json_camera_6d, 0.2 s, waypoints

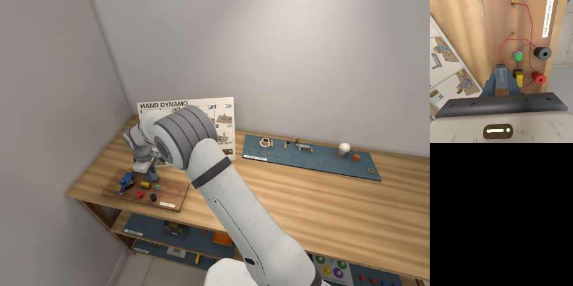R -268 138 824, -1 71 71, -22 69 -69, 25. Base. Camera 730, 0 -71 -71
{"arm": {"position": [-0.268, 0.138, 0.824], "rotation": [0.976, 0.157, -0.149, -0.216, 0.689, -0.692], "gripper": 0.025}, "base": [0.000, 0.000, 0.000]}

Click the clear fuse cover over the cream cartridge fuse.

{"arm": {"position": [-0.268, 0.142, 0.828], "rotation": [0.976, 0.157, -0.148, -0.216, 0.689, -0.692], "gripper": 0.017}, "base": [0.000, 0.000, 0.000]}
